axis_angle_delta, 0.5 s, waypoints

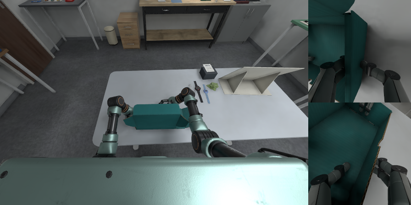R 515 -68 29, -6 66 -75, 82 46 34, 44, tips 0 -30 145, 12 31 147, -12 31 147. L 441 131 29, 2 -37 -93, -4 93 -37, 4, tips 0 8 138, 12 -13 144, -12 -14 144. Base. Head 0 57. Camera 116 0 741, 54 0 -84, 0 -100 0

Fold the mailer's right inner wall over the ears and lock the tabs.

right position: -0.6 0.3 -1.4; rotation: 0.54 -0.66 0.53 1.0; gripper: 5.3; thumb: 0.0 -1.4 0.3; index: 0.0 -1.1 -0.3; middle: 0.0 0.1 0.0
left position: 0.3 -0.5 0.0; rotation: -0.84 0.33 -0.43 0.8; gripper: 3.4; thumb: 0.0 2.0 0.7; index: 0.0 -1.3 0.2; middle: 0.0 -1.3 0.2
base: 0.0 0.0 0.0
